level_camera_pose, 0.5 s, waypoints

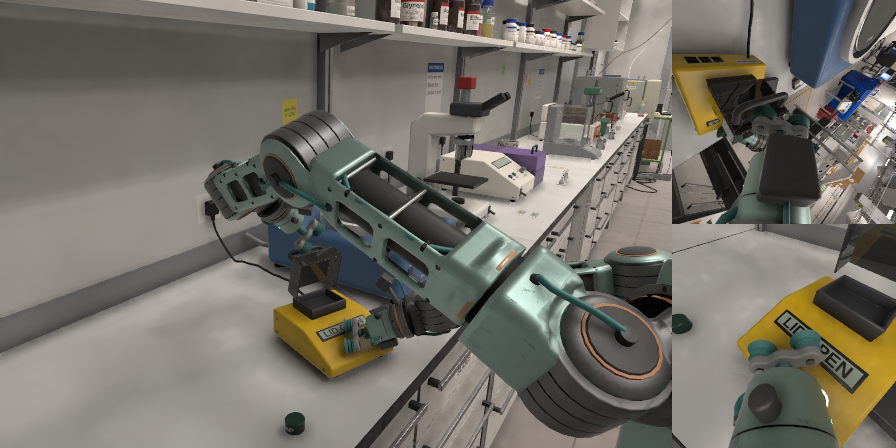R 19 495 803, -91 41 10, -3 -30 95, 40. L -43 346 938, 56 71 44, 56 -71 43, 40. Camera 1452, 1 32 95, 100 -2 0
R505624451409541510497470595040 L489586484556571544556429543040

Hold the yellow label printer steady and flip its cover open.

R504627451410541511497469595040 L484588491555570545555429543040
